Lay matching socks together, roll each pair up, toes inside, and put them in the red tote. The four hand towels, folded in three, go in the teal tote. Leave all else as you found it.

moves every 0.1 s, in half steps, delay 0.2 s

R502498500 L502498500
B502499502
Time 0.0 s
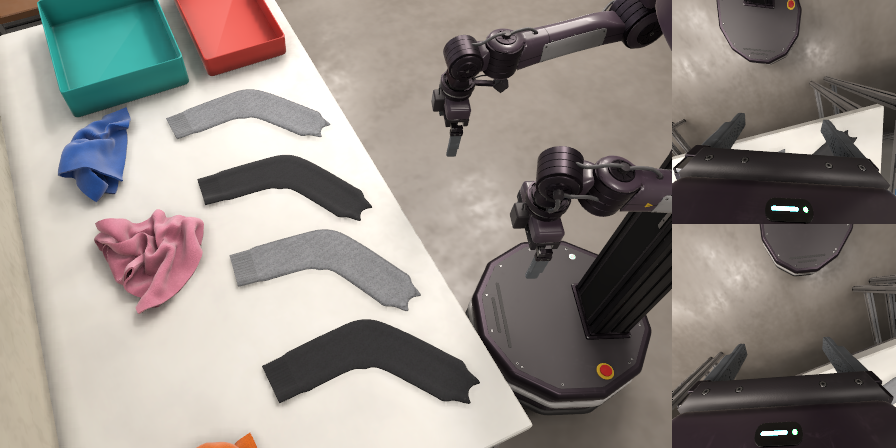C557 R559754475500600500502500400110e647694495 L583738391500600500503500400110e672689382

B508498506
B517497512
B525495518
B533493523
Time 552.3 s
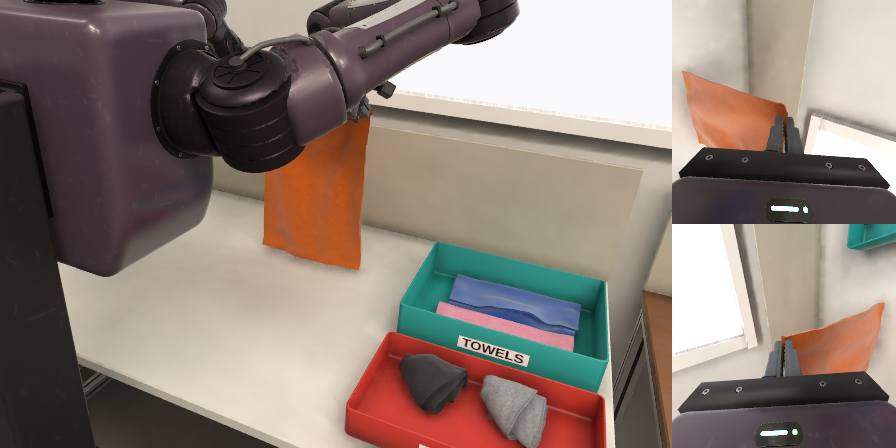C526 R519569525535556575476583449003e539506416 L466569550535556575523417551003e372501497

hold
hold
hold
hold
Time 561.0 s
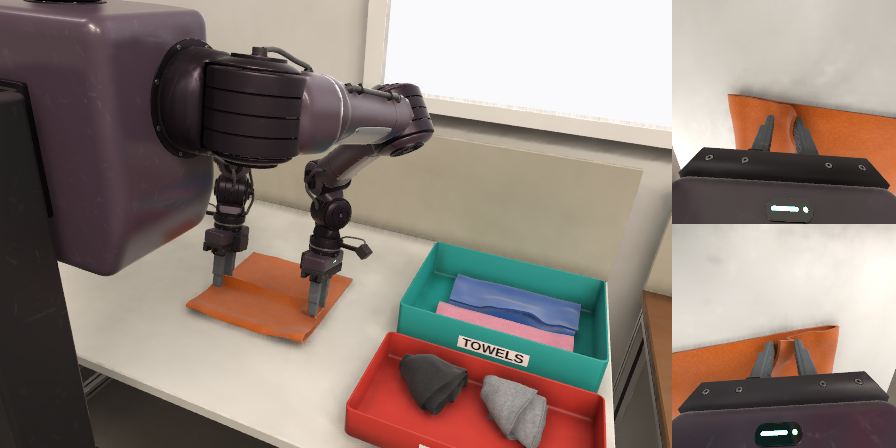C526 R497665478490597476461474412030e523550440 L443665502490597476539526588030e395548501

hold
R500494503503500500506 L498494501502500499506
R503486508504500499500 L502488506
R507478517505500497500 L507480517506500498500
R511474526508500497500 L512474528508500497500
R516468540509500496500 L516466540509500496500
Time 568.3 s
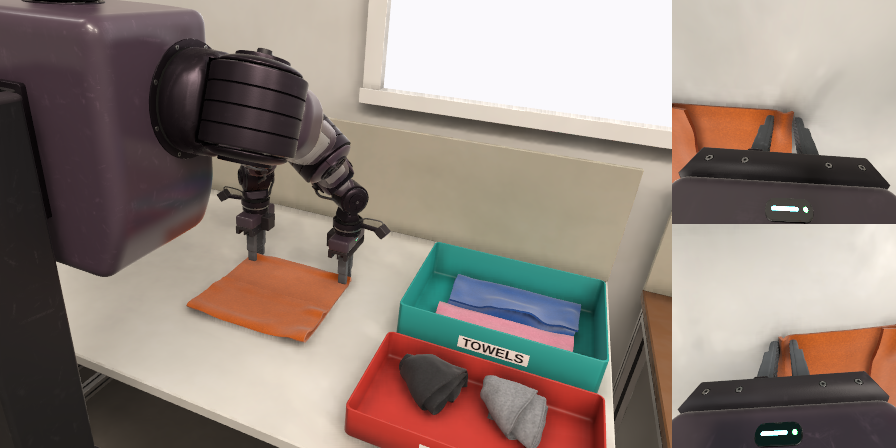C526 R513669517500600500460500408016e493565449 L458669541500600499540501592029e418564486

L497498495503500500508
R500504493502500499497 L498500497500500500497
hold
R499502491
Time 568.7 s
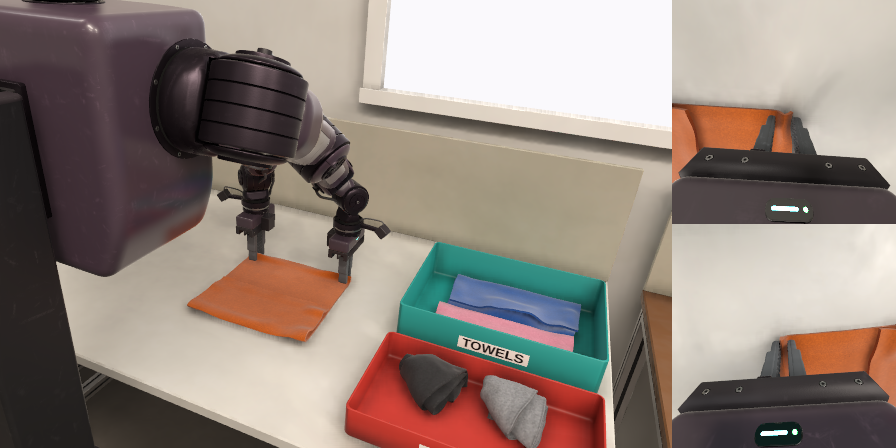C526 R513669517500600499460500408006e493565449 L457669541500600500540500592025e418564486

L495500493502500499500
hold
L495500496502500499497
hold
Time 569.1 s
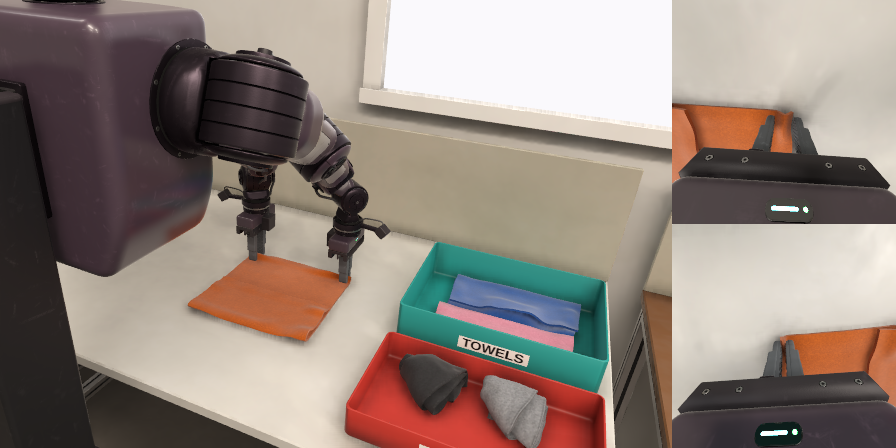C526 R513669517500600500460500408006e493565449 L458669541500600499540501592022e418564486

L497500495500500500497
hold
L497500495502500499497
hold
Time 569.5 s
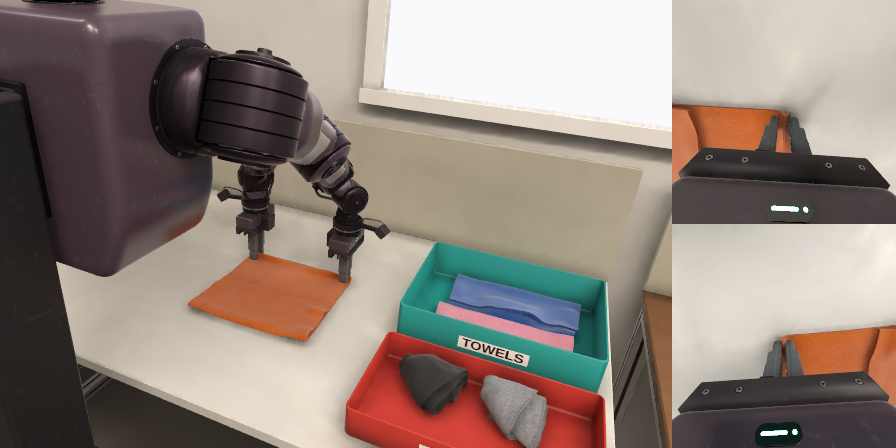C526 R513669517500600500460500408006e493565449 L458669541500600499540501591017e418564485

L495500496500500500497
hold
L497502495501500502497
hold
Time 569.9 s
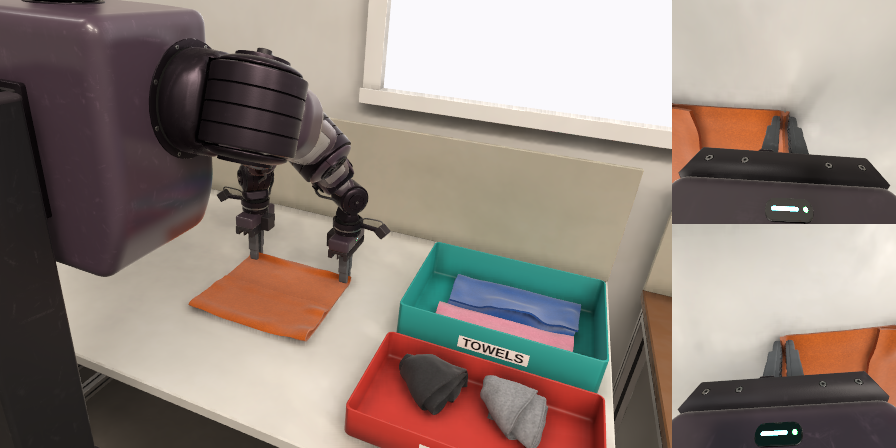C526 R513669517500600500460500408006e493565449 L457669541500600499540501591011e418564486

L497500495502500499497
hold
hold
hold
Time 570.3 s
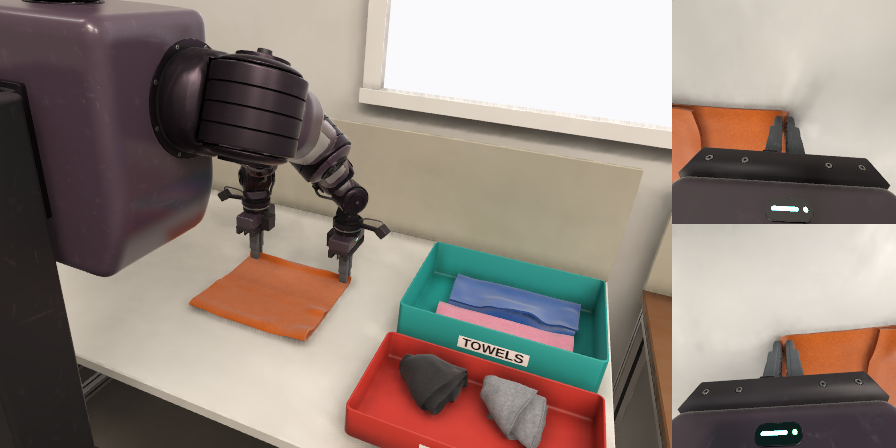C526 R513669517500600500460500408006e493565449 L458669541500600500540500591005e418564485

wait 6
R501496492503502500500 L494496495502498499500
R502486489 L493488493504498499500
R498474484503500498500 L492472489504500499500
R493460483505500497500 L492456486506502498500
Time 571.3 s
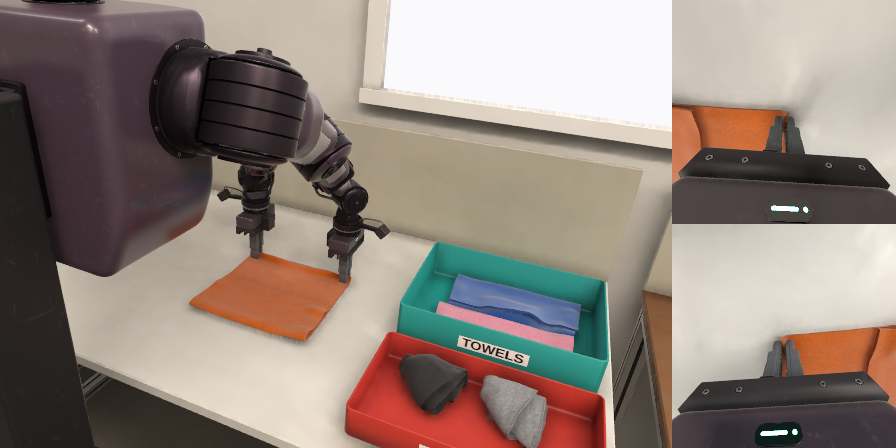C526 R513669517500600501459501409006e495564449 L458669542500600500540500592005e417564486

R492450481508500497500 L491452484507502495500e432472543
R490452475506500498500 L491454477507500495500
R487456475506500498500 L490456475508500497500
R487458475508500497500 L490458475508500497500
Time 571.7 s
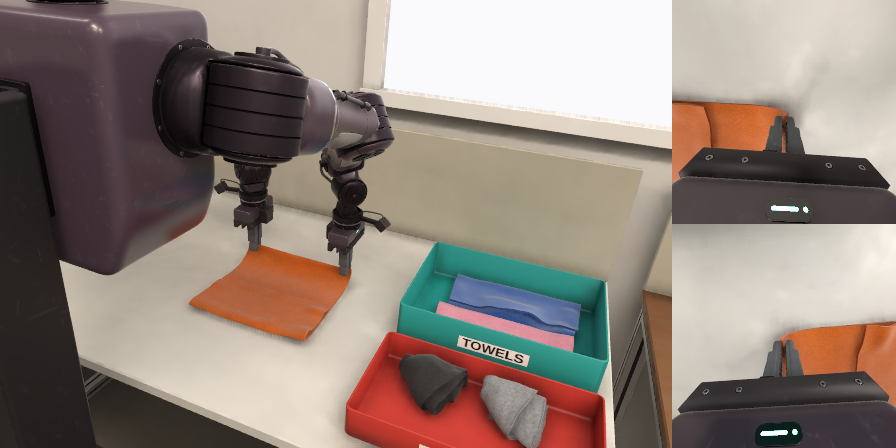C526 R513662515502600505459505409006e513554446 L457662540502600505540495591005e402556498

R485456469509500496500 L486458470509500496500
R482452461511500495500e549464465 L483454463513502494500
R479456453513500494500e545468463 L481456455513502494500
R478464447514500492500e540480462 L478462452513500494500
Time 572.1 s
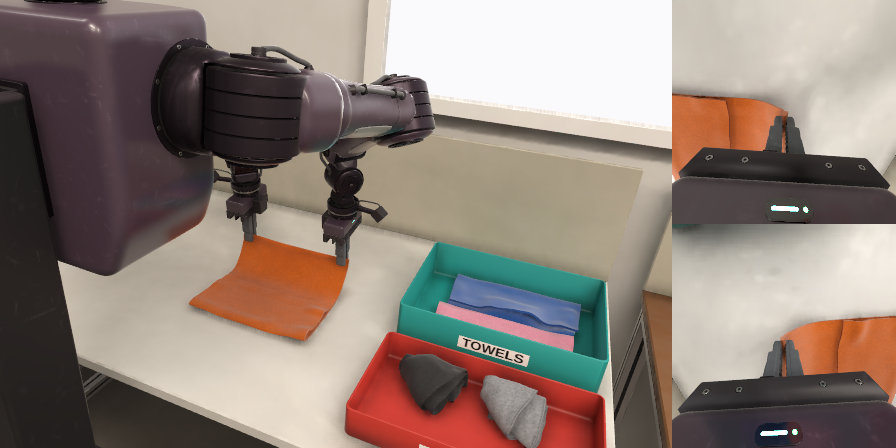C526 R510652510505599511459512409005e526546439 L455652535505599511540488591005e389550502

R475474447515500494500e533484464 L478472447515500494500
R476482446515500494500e529492465 L476478446517500493500
R476486446515500494500e527494466 L476484446514500492500
R475490444515500494500 L475490444514502492500
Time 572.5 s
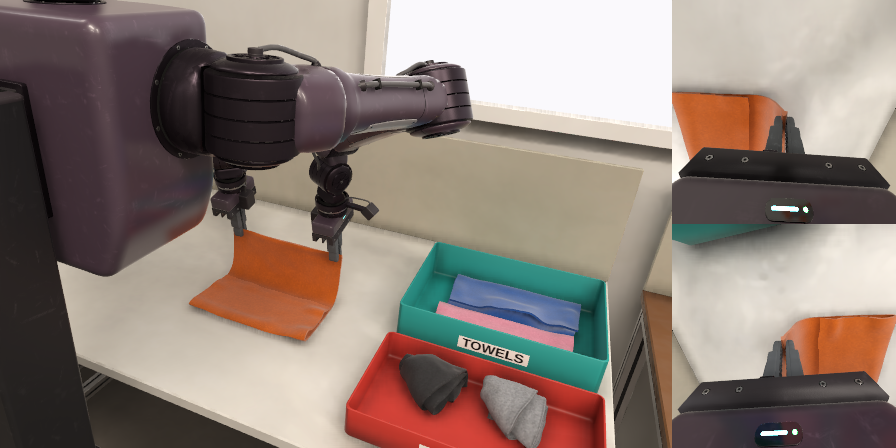C526 R506644499510597522460524412005e536540430 L450644525510597522539476589005e375547504

R474500442514500492500 L474500442515502494500
R474510442514502492500 L474508442517500493500
R475516447516502491500 L476514446517500493500e488514496
R476522448514500492500 L475522447515500494500e493516497
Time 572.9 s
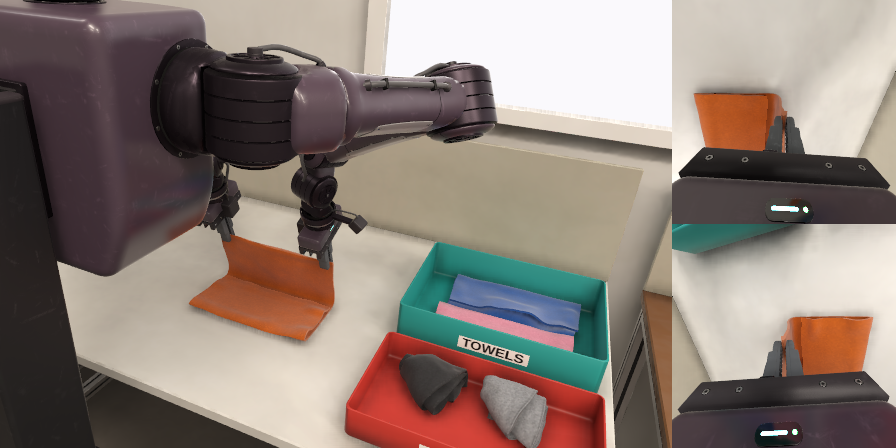C526 R501642487514593533462536415005e541540423 L445642513515593533539464585005e367547503

R479526453515500494500 L478526452514500492500e494520495
R482530457513500494500 L481530455513500494500
R483534463513500494500 L482534461513500494500
R484540467511500495500 L485538464513502494500
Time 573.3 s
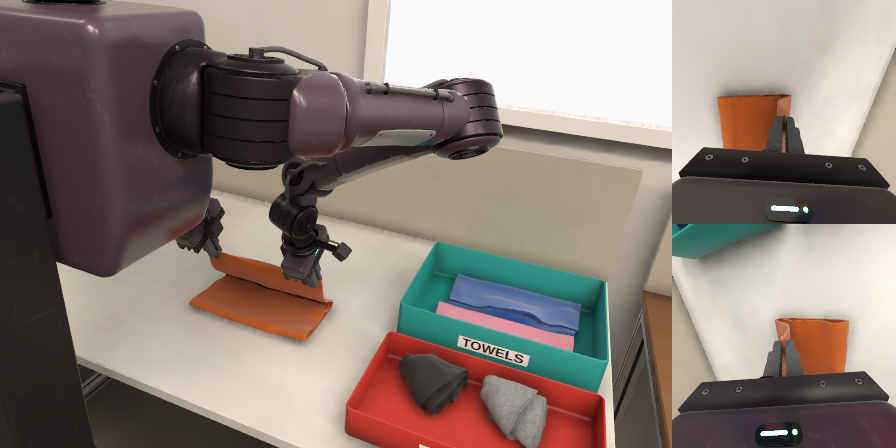C526 R496647476520588544463548420005e543544420 L440646501520588544536452580005e365551502

R487540475509500496500 L488540472511502495500
R490538483508500497500e492524506 L491540480508500497500
R494538487e495528496 L492540486
R498536490e495528493 L495538489
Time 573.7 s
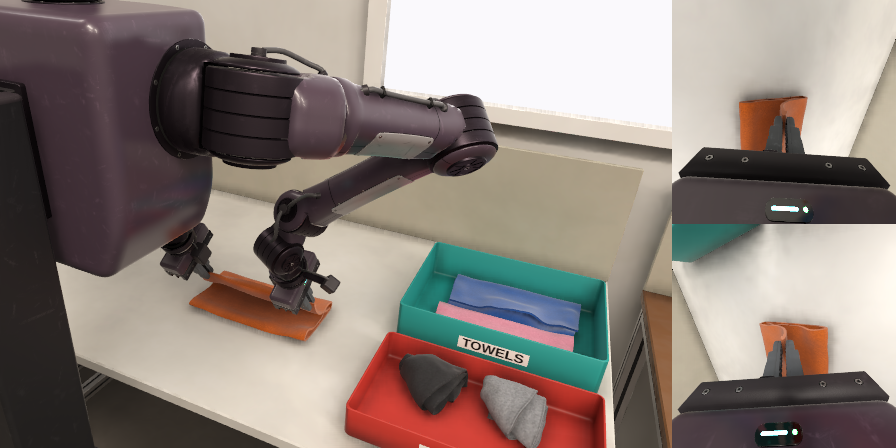C526 R493655469523583551465556425005e541550421 L437655494523583551534444575005e366555501

R497530492e496520498 L497530492
R497522495e494516499 L498522494
R498510497e497508500 L499510498
R499502498
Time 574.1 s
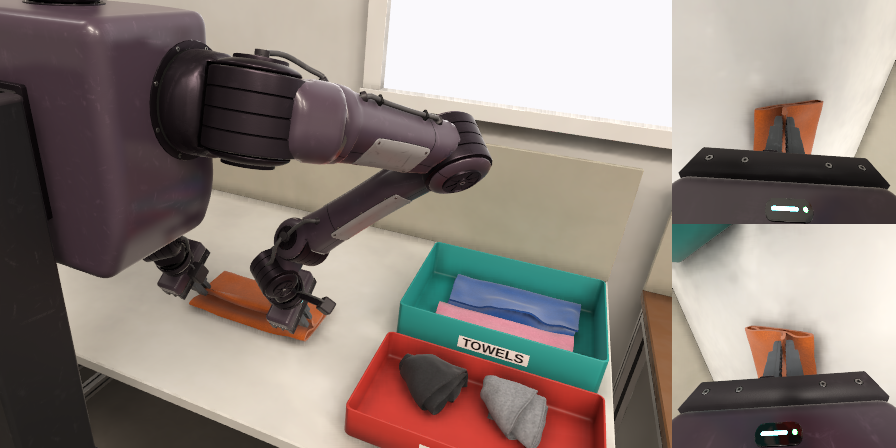C526 R492664467524582552465557426005e540556420 L436664491523582553534442574005e373557502

hold
hold
hold
hold
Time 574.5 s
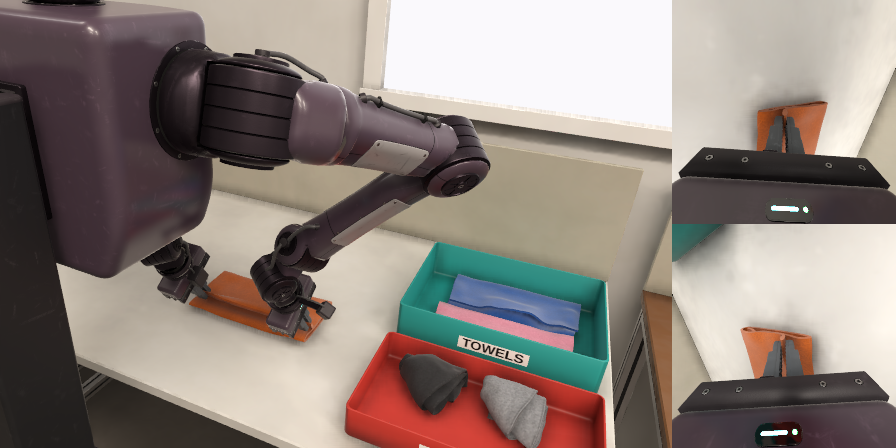C526 R492665467524582552465557426005e540557420 L436665491524582552534443574005e373557502

R500500500 L500500500
R500500503
R500500503 L500500500
L500500500
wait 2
